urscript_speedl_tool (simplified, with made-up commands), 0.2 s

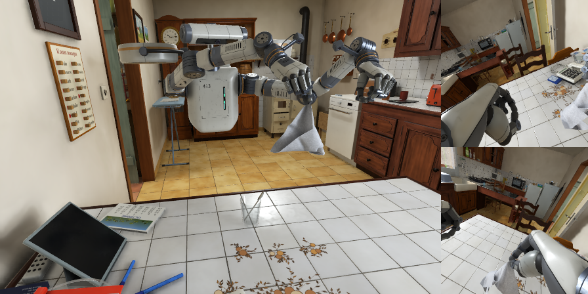R 245 91 671, 39 91 -10, 15 -17 -97, 0, tips 10 44 123, 17 51 125, 6 45 63, -10 44 56, -22 42 51. L 423 115 693, -27 94 -20, -19 16 97, 0, tips 18 -39 106, 20 -51 108, 7 -43 68, -10 -42 61, -21 -40 55. Camera 1260, -1 32 95, 100 4 0

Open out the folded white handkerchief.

right: speedl(in_tool([0.000, 0.000, 0.000, 0.00, 0.00, 0.00]), a=5)
right: rq_move(255)
right: set_thumb([0.000, 0.000, 0.000])
right: set_index([0.000, 0.000, 0.000])
right: set_middle([0.000, 0.000, 0.000])
right: set_ring([0.000, 0.000, 0.000])
right: set_little([0.000, 0.000, 0.000])
left: speedl(in_tool([0.000, 0.000, 0.000, 0.00, 0.00, 0.00]), a=5)
left: rq_move(253)
left: set_thumb([0.000, 0.000, 0.000])
left: set_index([0.000, 0.000, 0.000])
left: set_middle([0.000, 0.000, 0.000])
left: set_ring([0.000, 0.000, 0.000])
left: set_little([0.000, 0.000, 0.000])
